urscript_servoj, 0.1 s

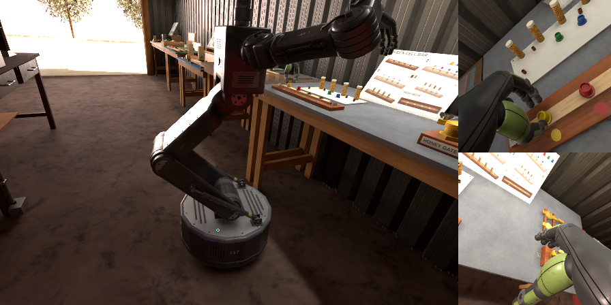R joints 117 67 -74 118 -91 97 -129, 408 -275 1095, 0 0 -100, 100 0 0, 96, tips 15 -12 123, 21 106 124, 4 106 125, -13 107 122, -28 104 102. L joints 92 79 -91 136 -125 75 -109, 413 295 888, 4 -1 -100, -99 -16 -4, 28, tips 15 -25 124, 24 -68 125, 6 -68 125, -10 -40 65, -22 -39 57. Torso joints 314. Base. Camera -243 -1052 1132, 20 87 -45, 98 -20 5
servoj([2.0362, 1.1622, -1.2989, 2.0595, -1.5829, 1.6980, -2.2531]) # right
rq_move(0) # right
set_thumb([0.015, -0.012, 0.123]) # right
set_index([0.021, 0.106, 0.124]) # right
set_middle([0.004, 0.106, 0.125]) # right
set_ring([-0.013, 0.107, 0.122]) # right
set_little([-0.028, 0.104, 0.102]) # right
servoj([1.6135, 1.3823, -1.5898, 2.3655, -2.1861, 1.3011, -1.9022]) # left
rq_move(180) # left
set_thumb([0.015, -0.025, 0.124]) # left
set_index([0.024, -0.068, 0.125]) # left
set_middle([0.006, -0.068, 0.125]) # left
set_ring([-0.010, -0.040, 0.065]) # left
set_little([-0.022, -0.039, 0.057]) # left
set_torso([0.314])
set_base([0.000, 0.000, 0.0000])

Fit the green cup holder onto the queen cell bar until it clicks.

servoj([2.0467, 1.1596, -1.3063, 2.0535, -1.5790, 1.6985, -2.2555]) # right
servoj([1.6471, 1.2530, -1.5955, 2.2253, -2.1395, 1.2746, -1.9726]) # left
set_index([0.024, -0.069, 0.125]) # left
set_middle([0.005, -0.068, 0.125]) # left
set_little([-0.022, -0.039, 0.058]) # left
set_torso([0.312])
set_base([0.000, 0.000, -0.0004])
